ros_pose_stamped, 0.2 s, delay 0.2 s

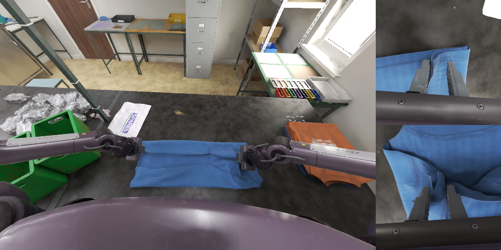R 399 -253 44, 37 -1 -93, -93 0 -37, 25. L 411 284 32, 38 0 -93, 93 -1 38, 25. Base. Head 4 54. Camera 128 5 687, 58 4 -81, 7 -100 0
right_pose: {position: {x: 0.3987, y: -0.2530, z: 0.0444}, orientation: {x: -0.693, y: 0.695, z: -0.137, w: 0.133}}
right_gripper: {position: 0.0245}
left_pose: {position: {x: 0.4106, y: 0.2845, z: 0.0317}, orientation: {x: 0.696, y: 0.692, z: 0.136, w: 0.135}}
left_gripper: {position: 0.0252}
base: {forward: 0.0000, left: 0.0000, turn_left: 0.000}
head: {pan: 0.070, tilt: 0.941}

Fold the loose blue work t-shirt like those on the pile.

right_pose: {position: {x: 0.3844, y: -0.2528, z: 0.0447}, orientation: {x: -0.693, y: 0.695, z: -0.137, w: 0.133}}
left_pose: {position: {x: 0.3960, y: 0.2852, z: 0.0313}, orientation: {x: 0.696, y: 0.692, z: 0.137, w: 0.136}}
base: {forward: -0.0001, left: 0.0000, turn_left: 0.000}
